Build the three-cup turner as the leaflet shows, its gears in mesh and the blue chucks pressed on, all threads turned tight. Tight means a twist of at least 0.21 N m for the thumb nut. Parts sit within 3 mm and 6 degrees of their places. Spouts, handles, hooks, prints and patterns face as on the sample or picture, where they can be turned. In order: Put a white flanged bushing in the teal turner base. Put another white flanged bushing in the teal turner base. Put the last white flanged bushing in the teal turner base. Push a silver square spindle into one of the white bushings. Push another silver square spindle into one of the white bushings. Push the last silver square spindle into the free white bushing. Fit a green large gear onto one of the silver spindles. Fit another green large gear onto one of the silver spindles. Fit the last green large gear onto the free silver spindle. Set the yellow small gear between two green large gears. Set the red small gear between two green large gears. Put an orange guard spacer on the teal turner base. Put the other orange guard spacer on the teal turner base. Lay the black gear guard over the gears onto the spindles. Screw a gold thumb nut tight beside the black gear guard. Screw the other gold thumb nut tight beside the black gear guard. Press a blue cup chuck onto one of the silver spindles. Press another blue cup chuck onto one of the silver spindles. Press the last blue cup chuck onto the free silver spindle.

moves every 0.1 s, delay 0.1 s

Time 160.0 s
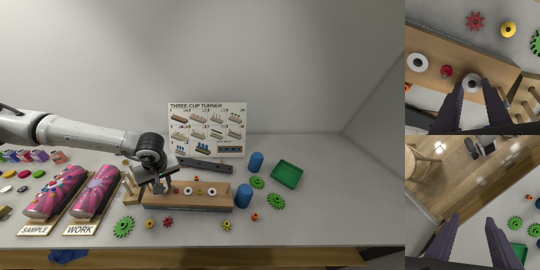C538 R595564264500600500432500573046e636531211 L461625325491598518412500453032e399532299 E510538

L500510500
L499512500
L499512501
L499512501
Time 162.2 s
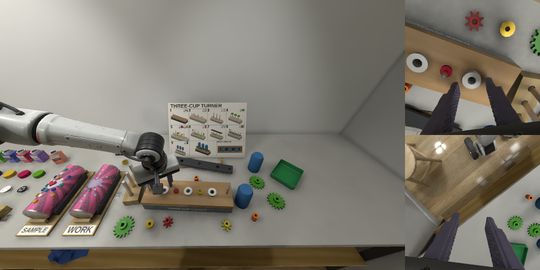C538 R595564264500600500432500573046e636531211 L461623325491598518411500455045e398531299 E510538

L485460498495515498500
L477469497494517499500
L467483498494519499500
L459493498494522499500e468506467
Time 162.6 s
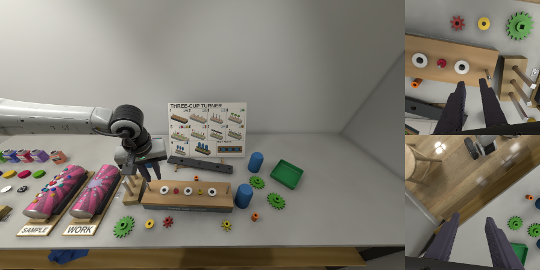C538 R595564264500600500432500573046e636531211 L455606324497599513403500475024e388526289 E510538

L454498497493524500500e472509468
L455500497493523501500e478509472
L462501497494519501500
L473501498496514501500
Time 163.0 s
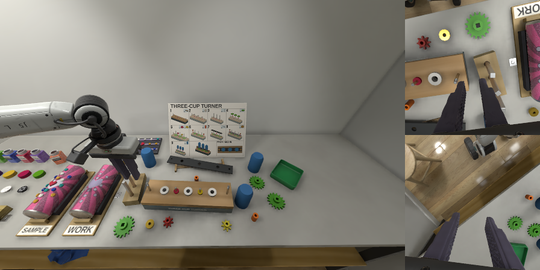C538 R595564264500600500432500573046e636531211 L435605323501600504400501509024e375529275 E510538

L486500499498508501500
hold
L500500500
hold
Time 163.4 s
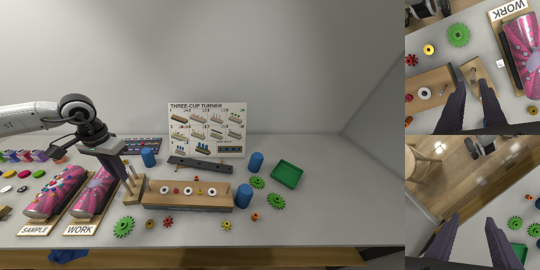C538 R595564264500600500432500573046e636531211 L428605322501600499403501523024e373531271 E510538

L500501500
L500504500
L500509500500499500500
L500517500
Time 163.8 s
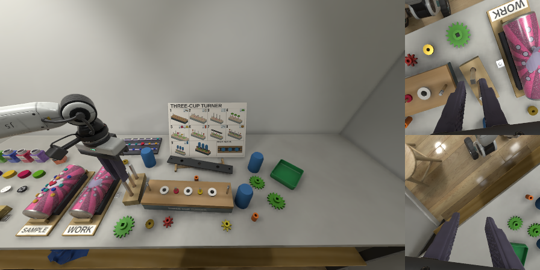C538 R595564264500600500432500573046e636531211 L428605322501600499403501522024e373531271 E510538

L500525500501498501500
L499529500
L500530500500498500500
L500528501
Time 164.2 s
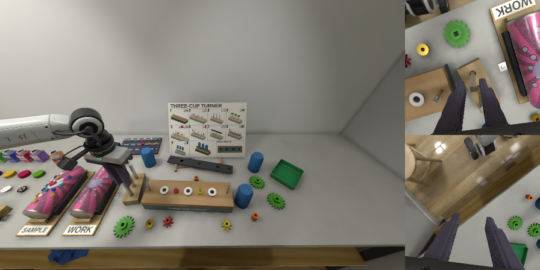C538 R595564264500600500432500573046e636531211 L428615322499600500402499520024e373533273 E510538

L500524500500499500500
L500515500e501500502
L500508500
L500503500
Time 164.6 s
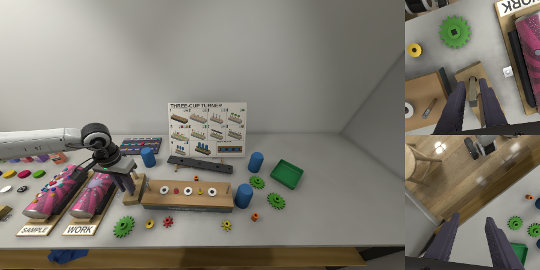C538 R595564264500600500432500573046e636531211 L428625322500600499402500518024e375535275 E510538

hold
hold
L500500500500500500476
hold
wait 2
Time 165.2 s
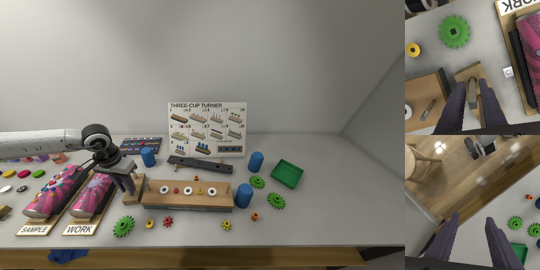C538 R595563264500600500432500573046e636530211 L428626322500600500402500518024e375535275 E510538

hold
hold
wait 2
L500493500
L500485500
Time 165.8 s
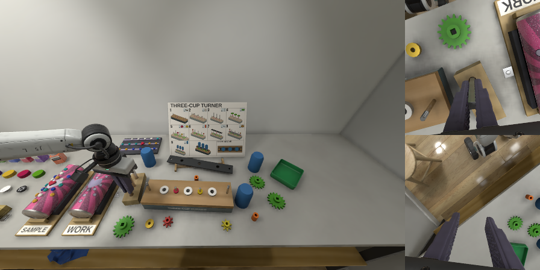C538 R595563264500600500432500573046e636530211 L428626322500600500402500518009e375535275 E510538

L502475499
L504467496500499500500
L512465490500498500500
L521469485500497500500
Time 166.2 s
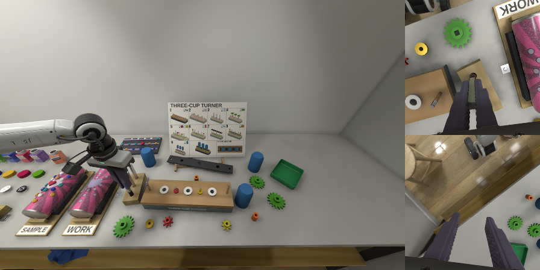C538 R595563264500600500432500573046e636530211 L429615321500600500402500518009e373533273 E510538

L532481483499496500500
L541493484499496500500e517487524
L544499490499496500500e523487530
L542501498500496499500e527488530
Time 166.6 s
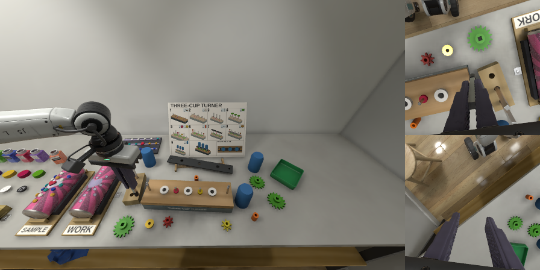C538 R595564264500600500432500573046e636531211 L442607314499600500401499512009e378529278 E510538

L537501512500495499500
L531500524500496499500
L522500523500497499500
L513499516
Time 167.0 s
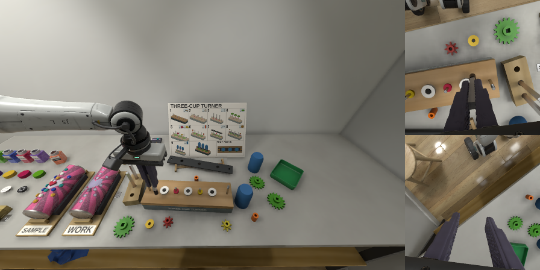C538 R595564264500600500432500573046e636531211 L459607319499600499400499506009e391525292 E510538

L506499508
L501500503500500500500
hold
L500500500
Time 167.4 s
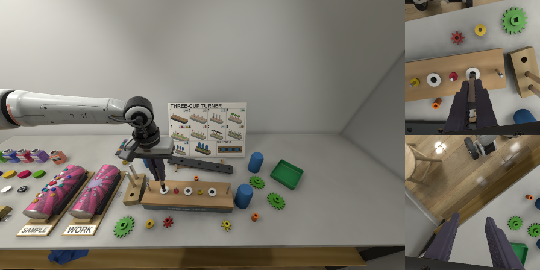C538 R595564264500600500432500573046e636531211 L462607323500600499400500504009e394525295 E510538

hold
hold
L500504500
L500507500
L500508500
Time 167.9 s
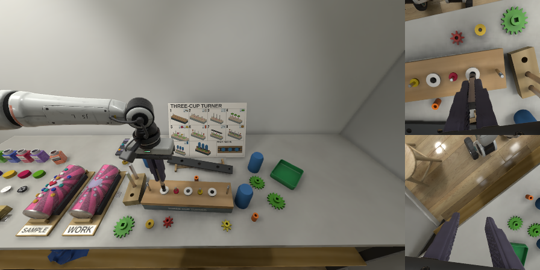C538 R595564264500600500432500573046e636531211 L462608323500600499400500504009e395525295 E510538

L500508500
L500507500
L500506500
L500504500
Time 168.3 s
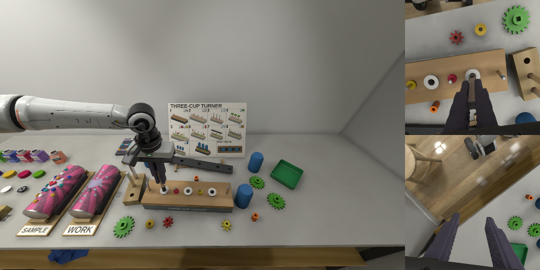C538 R595564264500600500432500573046e636531211 L462612323500600499400500504009e395527296 E510538

L500502500
hold
hold
L500501500
L500502500
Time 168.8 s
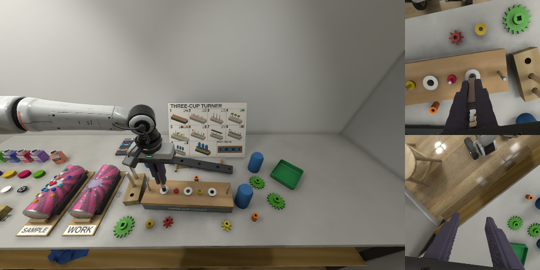C538 R595564264500600500432500573046e636531211 L462613323500600499400500504009e395527296 E510538

L500504500
L500506500
L500508500
L500508500
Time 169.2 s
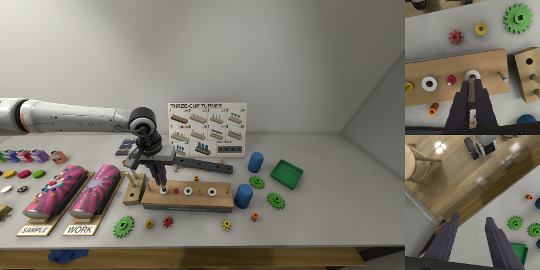C538 R595564264500600500432500573046e636531211 L462615323500600499400500504009e395528296 E510538

L500507500
L500507500
L500505500
L500503500
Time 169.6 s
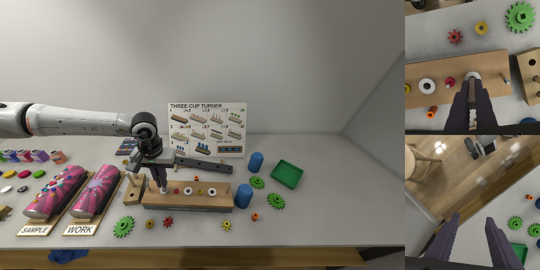C538 R595564264500600500432500573046e636531211 L462618323500600499400500504009e395529297 E510538

hold
hold
L500501500
L500500500500500500512
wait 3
L500499500
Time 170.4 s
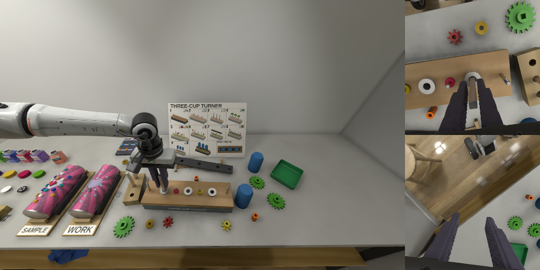C538 R595564264500600500432500573046e636531211 L462618323500600499400500504021e396530297 E510538

L500493500
L500485500e500490498
L500473500
L499462500500499500503
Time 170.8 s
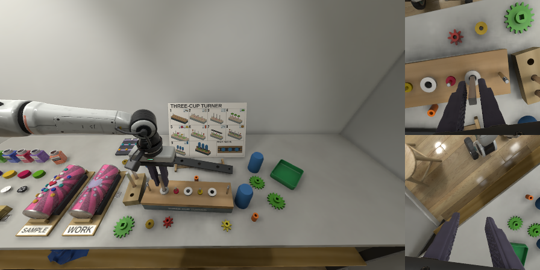C538 R595564264500600500432500573046e636531211 L462615323500600499400500504021e395528296 E510538

L492457502500496500500
L484460504500492500500
L471475507500487500500
L459491510500482500500e476502478
